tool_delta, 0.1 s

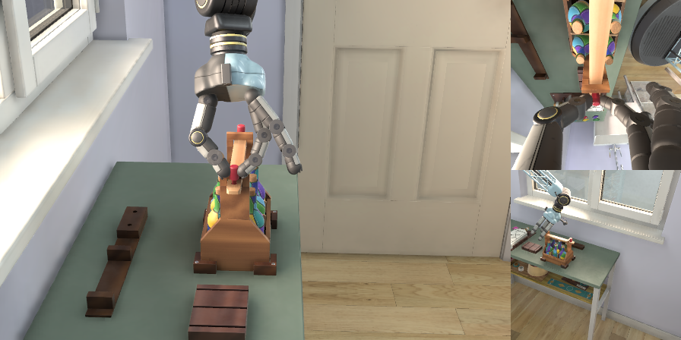R -31 463 1007, 5 89 -45, 100 -7 -3, 8, tips 0 -16 175, 30 95 176, 0 15 177, -30 97 176. Base. Camera 670, 0 42 91, 100 -1 0

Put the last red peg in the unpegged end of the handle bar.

R505500511500500500492t500520491i500500500m500468483r500500500 B500500500
